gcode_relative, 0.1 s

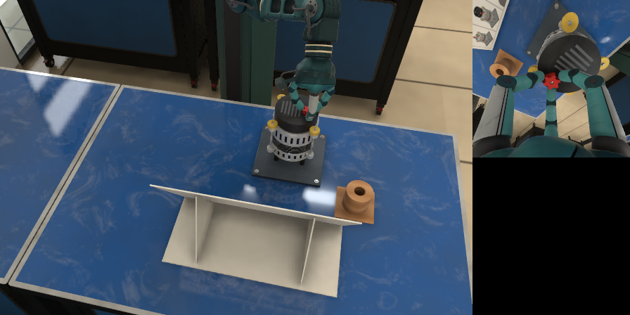R 54 557 212, 0 -1 -100, -61 -79 1, 28, tips 0 -22 151, 20 12 152, -18 10 152. Base. Camera 614 1116 981, -33 -53 -78, -84 54 -1

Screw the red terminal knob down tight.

G91 G1 X-0.1 Y0.6 Z0.2 A-0.3 B-0.1 C9.5 S17.0
M100 (thumb) 0.0 3.4 -1.8
M100 (index) -5.0 -3.0 -1.0
M100 (middle) 4.2 -2.1 -1.9
